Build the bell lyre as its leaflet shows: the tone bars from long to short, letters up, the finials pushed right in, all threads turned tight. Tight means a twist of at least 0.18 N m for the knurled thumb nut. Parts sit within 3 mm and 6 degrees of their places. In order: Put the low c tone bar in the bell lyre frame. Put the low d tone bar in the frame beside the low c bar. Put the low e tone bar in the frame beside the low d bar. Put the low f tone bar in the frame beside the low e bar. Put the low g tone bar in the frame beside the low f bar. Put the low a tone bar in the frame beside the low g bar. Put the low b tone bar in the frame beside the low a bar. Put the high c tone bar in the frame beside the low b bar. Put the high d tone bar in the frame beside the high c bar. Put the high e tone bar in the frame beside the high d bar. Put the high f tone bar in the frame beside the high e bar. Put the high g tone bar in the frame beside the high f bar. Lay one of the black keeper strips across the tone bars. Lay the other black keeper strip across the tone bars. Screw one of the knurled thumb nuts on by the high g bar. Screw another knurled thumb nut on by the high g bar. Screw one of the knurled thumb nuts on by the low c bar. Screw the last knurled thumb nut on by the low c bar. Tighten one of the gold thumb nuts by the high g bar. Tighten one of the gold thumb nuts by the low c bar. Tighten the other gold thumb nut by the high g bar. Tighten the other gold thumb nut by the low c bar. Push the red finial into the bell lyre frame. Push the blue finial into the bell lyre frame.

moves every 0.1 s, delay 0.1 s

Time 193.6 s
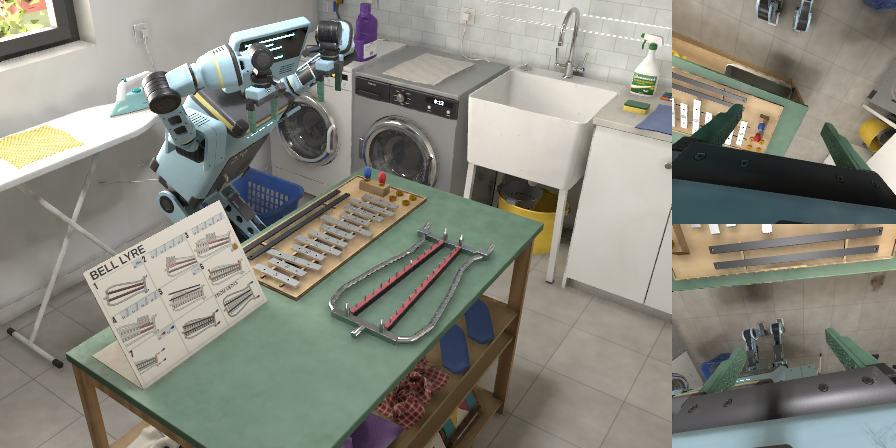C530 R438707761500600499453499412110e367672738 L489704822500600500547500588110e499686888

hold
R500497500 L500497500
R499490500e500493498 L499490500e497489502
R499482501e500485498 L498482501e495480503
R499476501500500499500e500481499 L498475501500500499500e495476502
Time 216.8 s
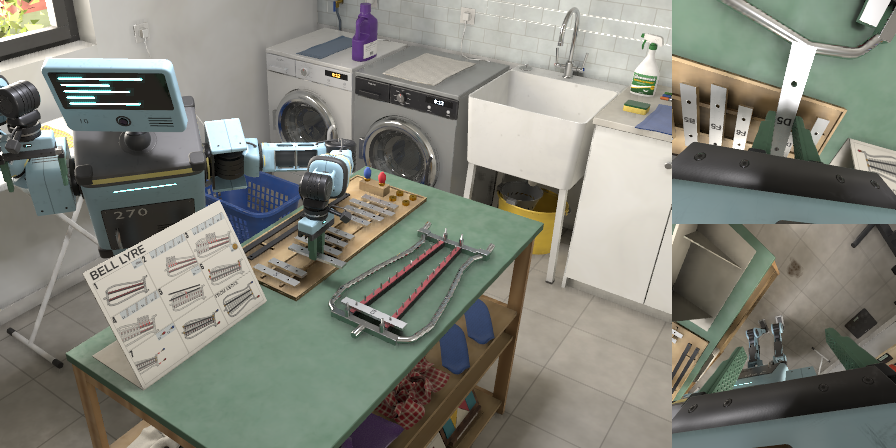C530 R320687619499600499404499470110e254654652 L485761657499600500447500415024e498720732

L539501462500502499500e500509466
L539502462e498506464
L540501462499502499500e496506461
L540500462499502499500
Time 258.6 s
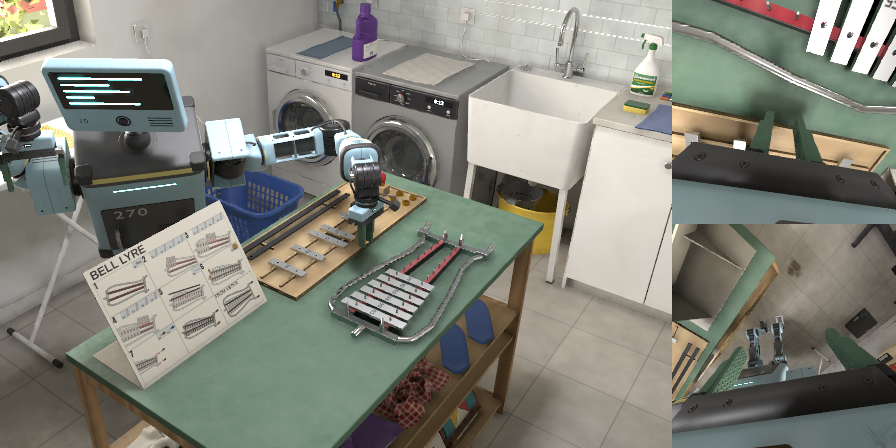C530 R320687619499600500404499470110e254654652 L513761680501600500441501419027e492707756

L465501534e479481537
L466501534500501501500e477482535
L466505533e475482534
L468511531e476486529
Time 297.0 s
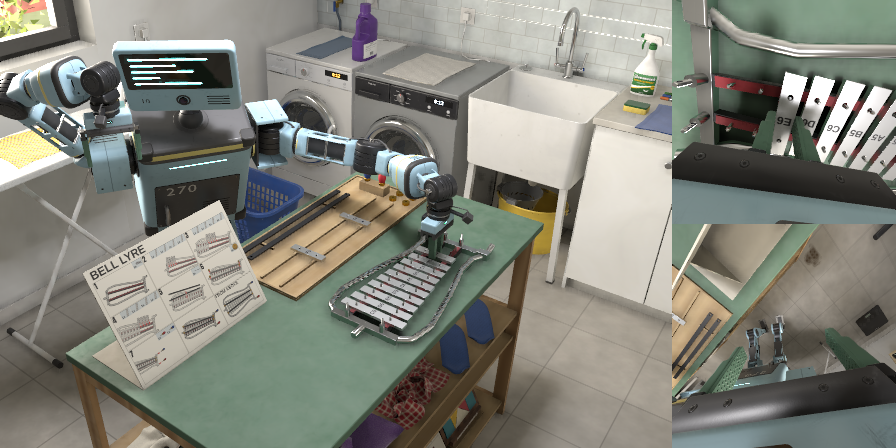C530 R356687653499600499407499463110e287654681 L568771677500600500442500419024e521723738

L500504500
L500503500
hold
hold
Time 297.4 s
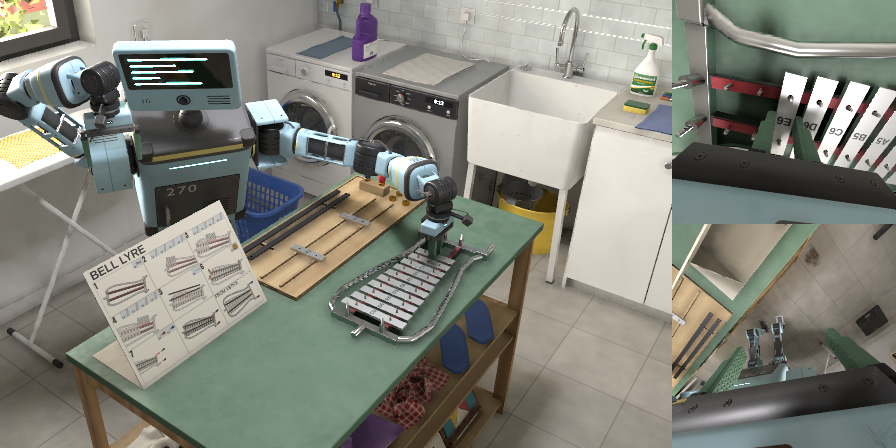C530 R356687653499600499407499463110e287654681 L568773677500600500442500419024e521723738

L500501499500501500510
L500501500500501500503
L500500500
L501498500
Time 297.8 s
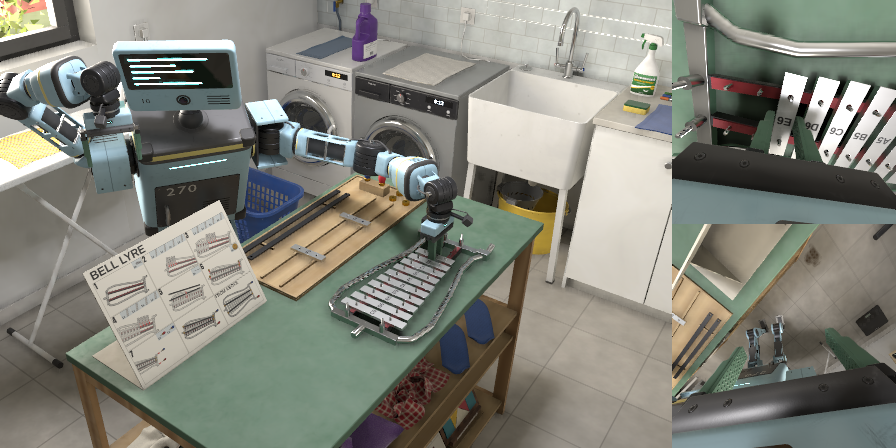C530 R356687653499600499407499463110e287654681 L568773677500600500441500419027e521723738

L501495500
L500493500
L500491500
L500489500
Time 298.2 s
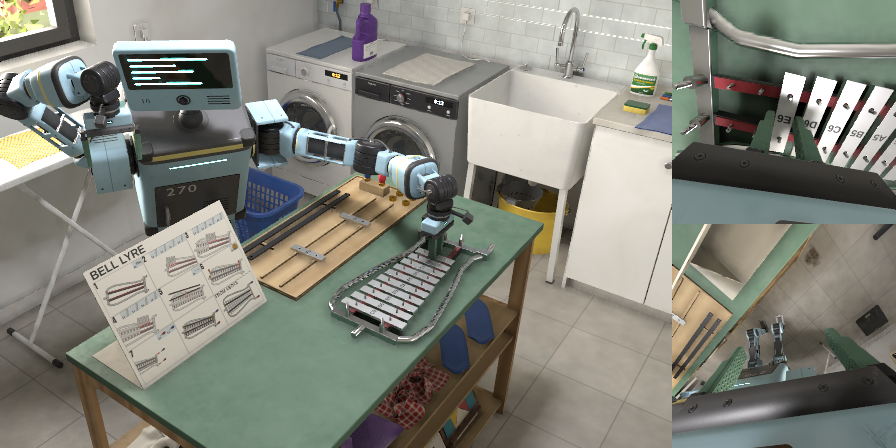C530 R356687653499600499407499463110e287654681 L568771677500600500441500419027e521723738

L497486500
L490481501
L480480502
L466487503
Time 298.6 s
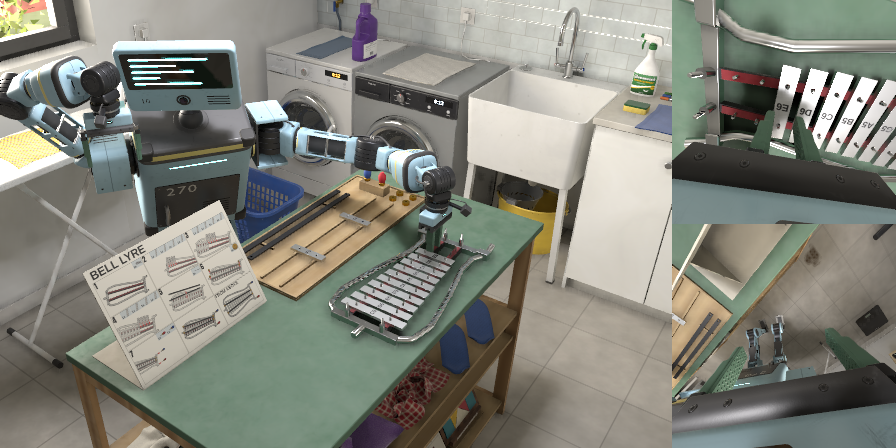C530 R356687653499600499407499463110e287654681 L563763677500600500441500419027e522720741

L455494504
L451499505
L450500505
L450500504
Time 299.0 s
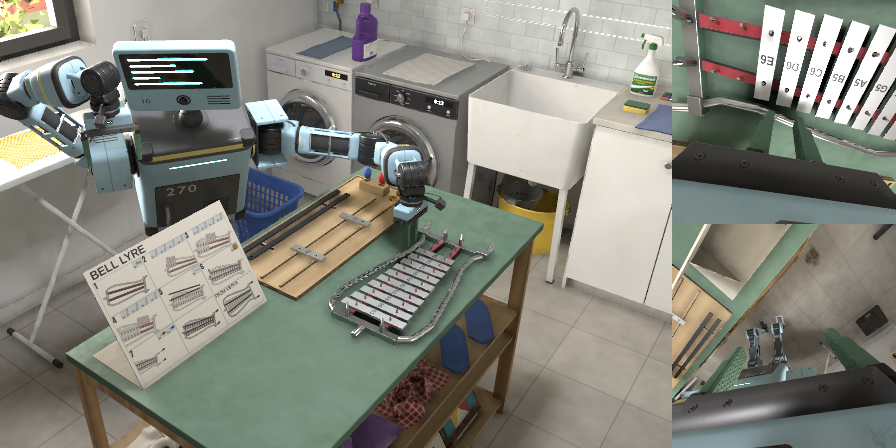C530 R356687653499600499407499463110e287654681 L543761679501600500441500419027e525722752

L450500504e502499511
L450501504
L451500505
L451500505
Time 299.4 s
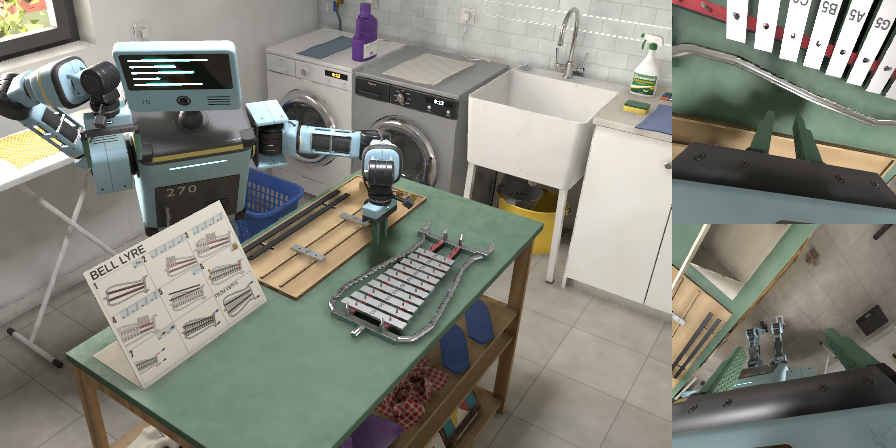C530 R356686653499600499407499463110e287654681 L522761681501600500441500419027e525722756

L450501504500501501500
L450501504
L450500504
L450500504
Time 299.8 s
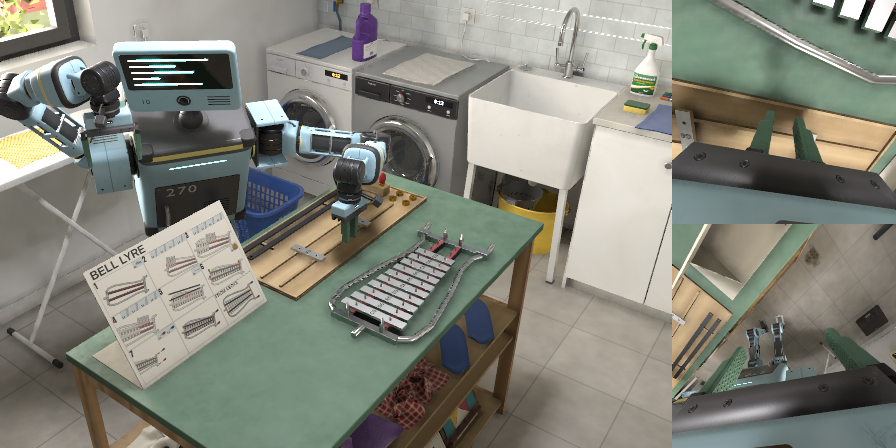C530 R356687653499600499407499463110e287654681 L501762682501600499441500420027e525723753

L450503504
L452508505501500501500e496502482
L458513504
L469515503
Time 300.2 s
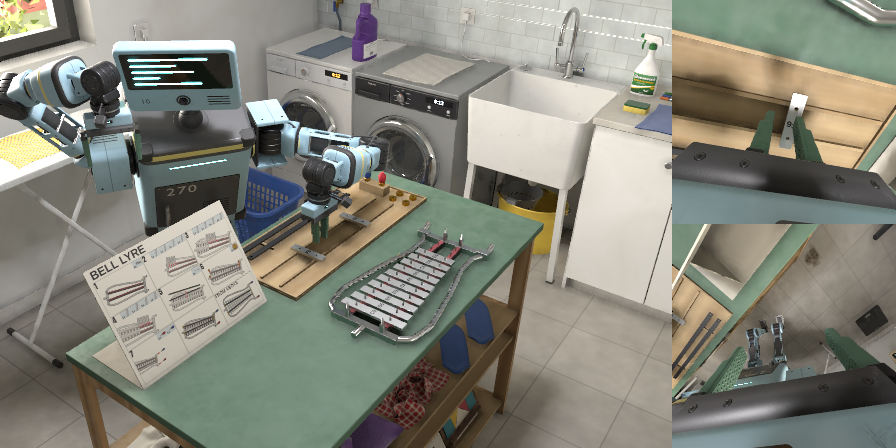C530 R356686653499600499407499463110e287654681 L480765684501600500441500420027e523725745

L481515502
L493508500
L498502500
hold
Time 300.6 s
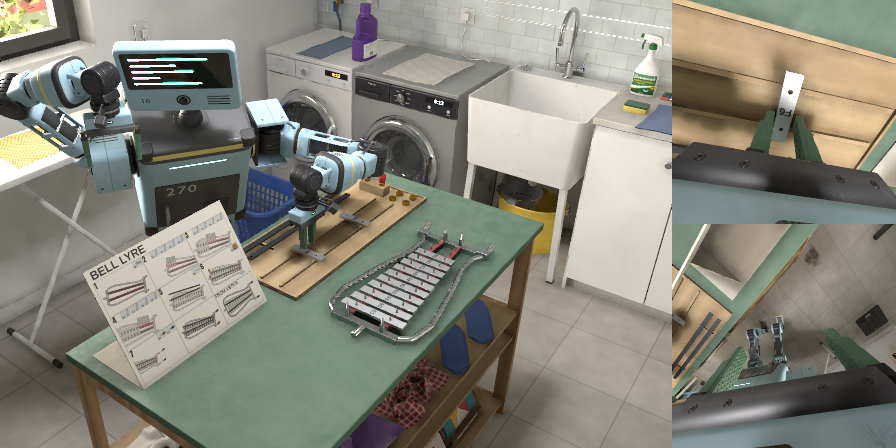C530 R356687653499600499407499463110e287654681 L475769684500600500441500420027e522727743

hold
L500505499500500501511
L500511498
L501514499
L501513499
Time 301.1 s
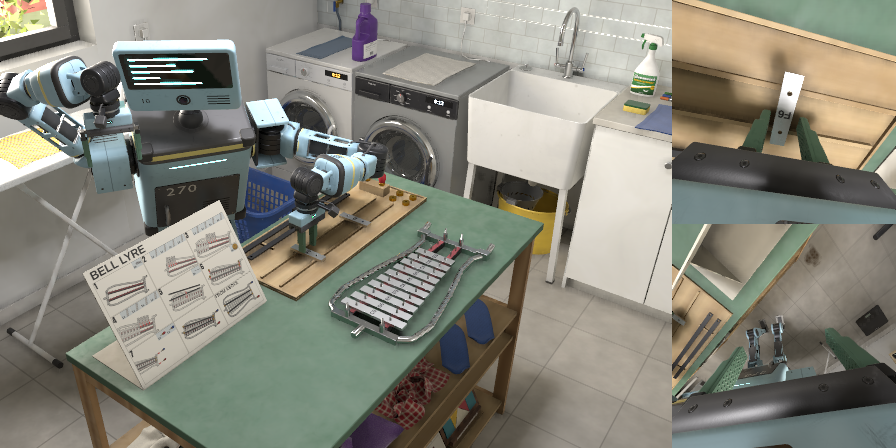C530 R356687653499600499407499463110e287654681 L475772684500600500440500420038e522728744

L500509500
L500505500
L500503500
hold
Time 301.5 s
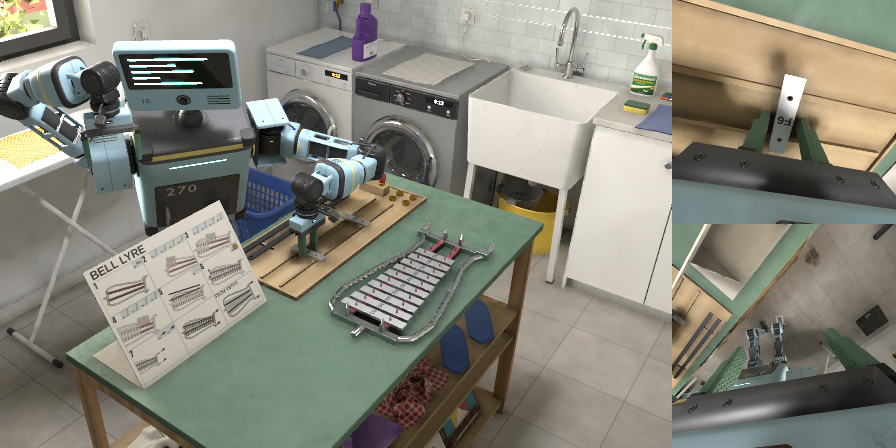C530 R356687653499600499407499463110e287654681 L475775684500600500441500420038e522730744

hold
hold
L500500500499500500462
hold
L500500500500500500500
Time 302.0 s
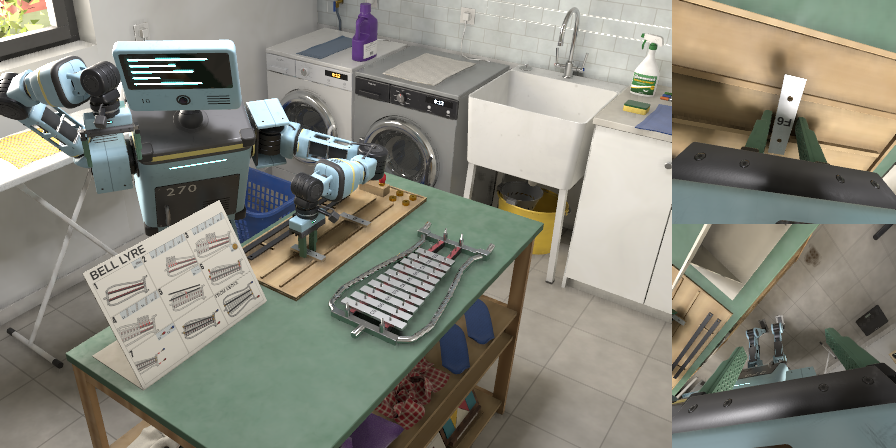C530 R356687653499600499407499463110e287654681 L475775684500600499441499420024e522730744

hold
L500496500
L500490500
L503479500
